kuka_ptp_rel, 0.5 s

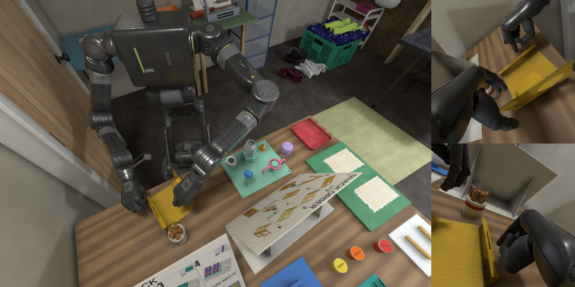R joints 20 22 -36 94 7 -36 38, 549 -84 53, 38 29 -88, 89 14 43, 0, tips 21 44 80, 17 47 124, 6 43 75, -10 40 67, -22 38 60. L joints 72 34 -87 82 84 -46 -14, 533 89 108, -1 2 -100, -52 85 2, 61, tips 15 0 124, 20 -74 127, 5 -78 126, -10 -38 59, -21 -38 54. Torso joints 360. Base. Camera 811 208 830, -58 0 -81, 6 100 -4

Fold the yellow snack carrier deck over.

R: PTP_REL {A1 5.92, A2 3.04, A3 -6.43, A4 -7.41, A5 10.52, A6 7.80, A7 -5.09}
L: PTP_REL {A1 -3.62, A2 12.38, A3 3.82, A4 16.23, A5 -3.75, A6 8.95, A7 5.10}
L: GRIP(76.7)
L: SET_index({index_x -0.2, index_y -14.6, index_z -1.3})
L: SET_middle({middle_x 0.4, middle_y -13.4, middle_z -1.5})
